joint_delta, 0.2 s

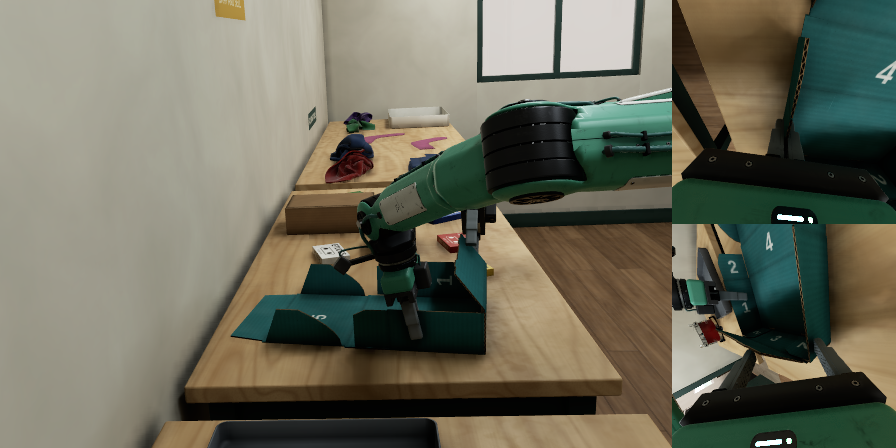R joints 70 47 -84 97 116 -53 29, 576 -105 904, -7 74 -67, 7 -67 -74, 86. L joints 91 25 -114 76 109 -72 51, 636 136 840, -20 -7 -98, 10 -99 5, 3. Torso joints 629. Base. Camera 403 1151 1316, 33 -91 -26, -94 -32 -5

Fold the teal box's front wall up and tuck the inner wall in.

R516483479483487499513491 L490495496491498503492497 B500500500
